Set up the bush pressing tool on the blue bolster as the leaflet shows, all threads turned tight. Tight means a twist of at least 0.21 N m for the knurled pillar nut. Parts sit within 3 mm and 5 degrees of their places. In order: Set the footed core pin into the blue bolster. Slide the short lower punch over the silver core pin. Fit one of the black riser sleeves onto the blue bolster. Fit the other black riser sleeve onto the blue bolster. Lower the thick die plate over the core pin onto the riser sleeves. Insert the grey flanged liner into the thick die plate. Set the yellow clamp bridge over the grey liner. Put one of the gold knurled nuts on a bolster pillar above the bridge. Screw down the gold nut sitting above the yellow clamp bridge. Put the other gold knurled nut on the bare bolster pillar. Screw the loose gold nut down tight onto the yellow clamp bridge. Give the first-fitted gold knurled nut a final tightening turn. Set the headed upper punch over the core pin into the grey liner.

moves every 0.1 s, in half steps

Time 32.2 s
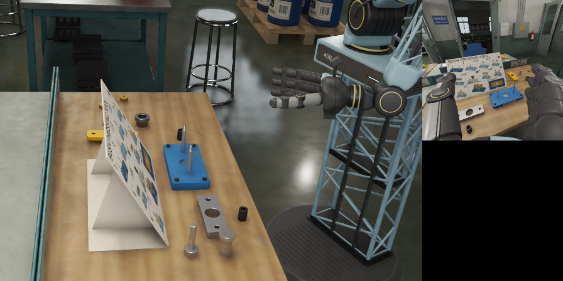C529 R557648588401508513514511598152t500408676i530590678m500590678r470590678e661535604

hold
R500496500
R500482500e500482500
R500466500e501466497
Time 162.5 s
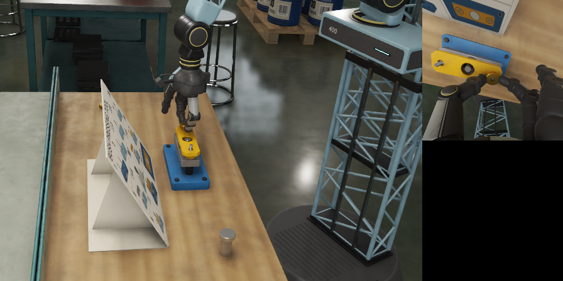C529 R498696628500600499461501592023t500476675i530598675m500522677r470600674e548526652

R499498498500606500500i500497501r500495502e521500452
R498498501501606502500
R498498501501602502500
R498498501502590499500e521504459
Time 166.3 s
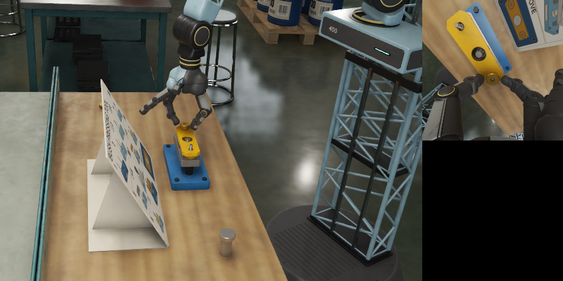C529 R498696628500600500407500538035t500470676i530625657m500528678r470625657e543527664

R500500500500400500500
R500500500500400500500
R501500502499402498500e479518560
R501500502499402498500
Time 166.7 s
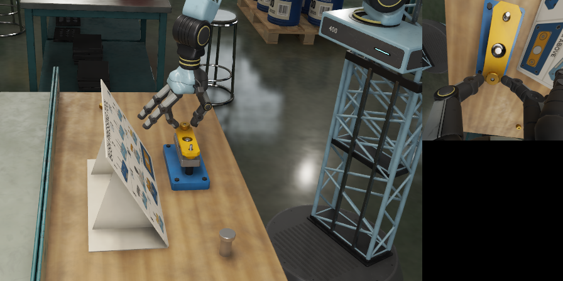C529 R498696628500600500409500458035t500470676i530625657m500528678r470625657e539529674

R498500501500406500500
R499498498500426500500
R500500500500450500500
R499500503500470500500e490510524
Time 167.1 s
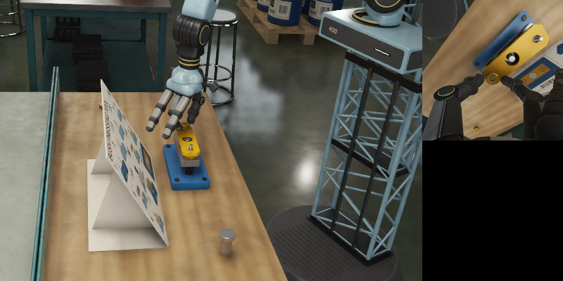C529 R498696628500600500442500419035t500470676i530625657m500528678r470625657e536532682

R500500500499482498500
R500500500499492498500
hold
R502500499
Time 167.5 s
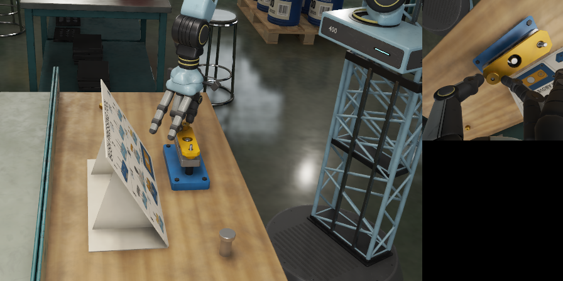C529 R498696628501600500452500412035t500470676i530625657m500528678r470625657e535533685

hold
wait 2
Rt500503500m500497500
Rt500504500m500495500
R500502500t500504500
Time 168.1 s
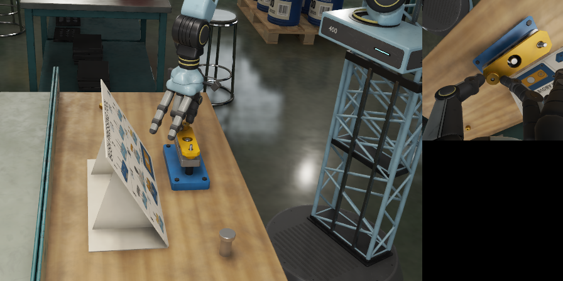C529 R498696628501600500452500412030t500472676i530625657m500525678r470625657e535533685

R500502500500504500500t500504500m500495500
R500500500500514500500t500504500m500499500
R500500500500528500500t500499500
R502500499500558500500t500506498i500497503m500489496r500497503
